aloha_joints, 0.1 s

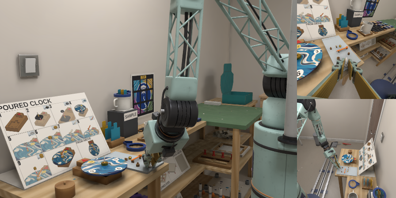R joints -70 47 128 -67 49 -8, 429 398 837, 58 -46 -68, -61 -79 2, 14. Torso joints 89. Camera -109 1240 1212, 54 -83 -14, -84 -54 -1
[-1.217, 0.815, 2.238, -1.176, 0.860, -0.135, 0.08, 0.089]

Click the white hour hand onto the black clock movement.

[-1.216, 0.801, 2.239, -1.168, 0.864, -0.149, 0.00, 0.089]
